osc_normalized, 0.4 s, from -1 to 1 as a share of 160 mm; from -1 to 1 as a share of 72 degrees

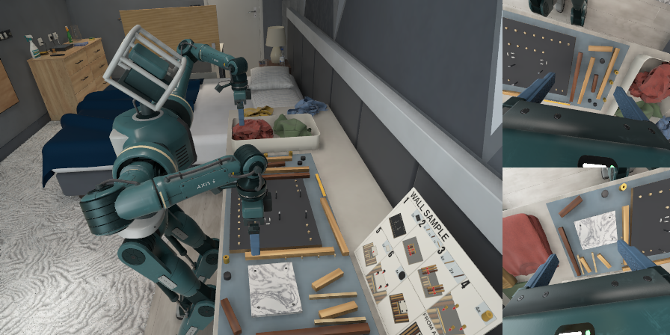R 356 -420 285, 0 0 -100, 0 100 0, 110. L 336 247 317, 0 0 -100, 0 100 0, 110. Base. Camera 353 -1030 858, 1 85 -53, 100 -4 -5

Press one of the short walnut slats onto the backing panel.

[-0.046, -0.024, -0.006, 0.000, 0.000, -0.080, -0.27, 0.000, 0.000, 0.000, 0.000, 0.000, 0.000, -1.00, 0.002, -0.001, 0.000]
